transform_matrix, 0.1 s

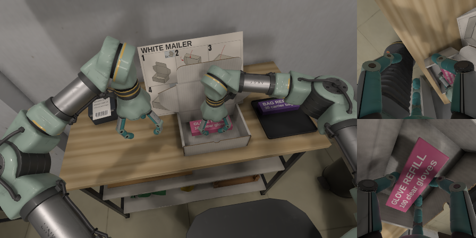R 525 -5 62, 0 0 -100, -100 0 0, 57, tips 0 -46 147, 25 20 144, -25 20 144. L 462 230 224, 0 0 -100, 100 0 0, 70, tips 0 43 147, 37 -21 147, -37 -21 147. Base. Camera 118 131 695, 60 -2 -80, -14 -99 -8
right matrix: -0.001 -1.000 -0.003 0.525 -1.000 0.001 0.002 -0.005 -0.002 0.003 -1.000 0.062; gripper: 0.057; thumb: 0.000 -0.046 0.147; index: 0.025 0.020 0.144; middle: -0.025 0.020 0.144
left matrix: 0.001 1.000 0.001 0.462 1.000 -0.001 0.002 0.230 0.002 0.001 -1.000 0.224; gripper: 0.070; thumb: 0.000 0.043 0.147; index: 0.037 -0.021 0.147; middle: -0.037 -0.021 0.147
base: 0.000 0.000 0.000

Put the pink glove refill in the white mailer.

right matrix: -0.001 -1.000 -0.002 0.525 -1.000 0.001 0.004 -0.004 -0.004 0.002 -1.000 0.032; gripper: 0.043; thumb: 0.000 -0.027 0.142; index: 0.018 0.010 0.141; middle: -0.019 0.010 0.141
left matrix: 0.001 1.000 0.001 0.461 1.000 -0.001 0.002 0.230 0.002 0.001 -1.000 0.224; index: 0.038 -0.022 0.147; middle: -0.038 -0.022 0.147
